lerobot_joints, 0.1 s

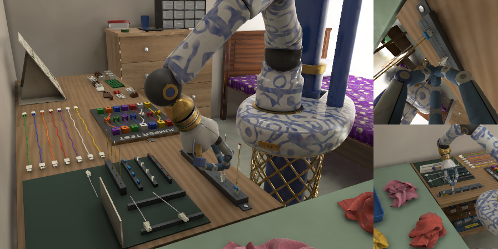R joints -12 50 -30 93 31 82 61, 433 -7 63, -51 29 -81, -12 -96 -27, 0, tips 0 -9 147, 4 2 145, -6 4 146. Torso joints 480. Camera 1073 298 430, -79 -50 -36, -54 84 1
{"j1.pos": -12.1, "j2.pos": 50.3, "j3.pos": -30.5, "j4.pos": 92.8, "j5.pos": 30.9, "j6.pos": 82.4, "j7.pos": 60.7, "grip.pos": 0, "thumb_x.pos": 0.0, "thumb_y.pos": -8.7, "thumb_z.pos": 146.5, "index_x.pos": 4.1, "index_y.pos": 1.7, "index_z.pos": 145.2, "middle_x.pos": -6.3, "middle_y.pos": 3.6, "middle_z.pos": 146.3, "t1.pos": 480.3}

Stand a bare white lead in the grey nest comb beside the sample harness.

{"j1.pos": -12.0, "j2.pos": 50.8, "j3.pos": -30.3, "j4.pos": 92.7, "j5.pos": 31.1, "j6.pos": 81.9, "j7.pos": 60.5, "grip.pos": 0, "thumb_x.pos": 0.0, "thumb_y.pos": -5.8, "thumb_z.pos": 145.3, "index_x.pos": 3.6, "index_y.pos": 1.2, "index_z.pos": 144.9, "middle_x.pos": -3.8, "middle_y.pos": -0.2, "middle_z.pos": 144.3, "t1.pos": 480.3}
